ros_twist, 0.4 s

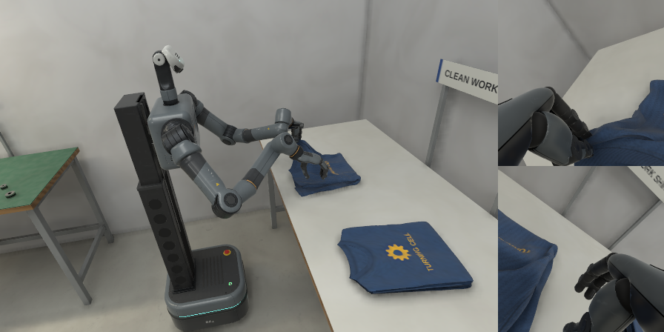R 610 -183 931, 14 -2 -99, 98 -17 14, 44, tips 17 16 124, 26 77 125, 6 77 125, -15 77 121. L 628 140 953, 11 12 -99, -58 -80 -16, 1, tips 17 -35 125, 24 -52 125, 6 -52 125, -13 -47 121. Base. Camera 246 -1249 1655, 7 86 -51, 98 -14 -11

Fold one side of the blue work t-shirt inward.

right_twist: {linear: {x: 0.000, y: 0.000, z: 0.000}, angular: {x: 0.00, y: 0.00, z: 0.00}}
right_gripper: {position: 0.044}
right_thumb: {thumb_x: 0.000, thumb_y: 0.000, thumb_z: 0.000}
right_index: {index_x: 0.000, index_y: 0.000, index_z: 0.000}
right_middle: {middle_x: 0.000, middle_y: 0.000, middle_z: 0.000}
right_ring: {ring_x: 0.000, ring_y: 0.000, ring_z: 0.000}
left_twist: {linear: {x: 0.082, y: 0.036, z: 0.071}, angular: {x: 0.10, y: -0.05, z: -0.28}}
left_gripper: {position: 0.000}
left_thumb: {thumb_x: 0.000, thumb_y: 0.000, thumb_z: 0.000}
left_index: {index_x: 0.000, index_y: 0.000, index_z: 0.000}
left_middle: {middle_x: 0.000, middle_y: 0.000, middle_z: 0.000}
left_ring: {ring_x: 0.000, ring_y: 0.000, ring_z: 0.000}
cmd_vel: {linear: {x: 0.000, y: 0.000}, angular: {z: 0.000}}
